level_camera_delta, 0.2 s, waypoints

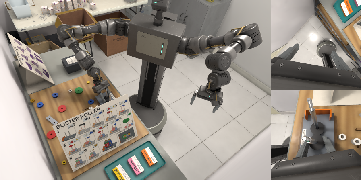R -124 1047 836, 43 82 -38, -66 0 -75, 47. L 422 775 595, 0 100 0, -93 0 37, 110. Base. Camera 1090, 6 75 66, 100 -8 0

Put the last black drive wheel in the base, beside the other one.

R500500500500500500515
